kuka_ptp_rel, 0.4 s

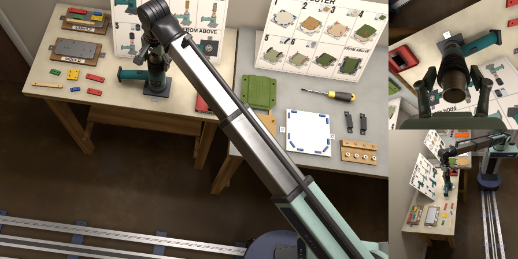R joints 43 103 227 227 0 -102 67, 703 -609 960, 1 0 -100, 94 -34 1, 70. Torso joints 493. Base. Camera 566 11 1860, -2 -40 -92, -99 -12 7

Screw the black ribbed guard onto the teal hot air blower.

PTP_REL {A1 -0.08, A2 0.02, A3 -0.6, A4 -0.6, A5 -0.34, A6 0.28, A7 -38.89}
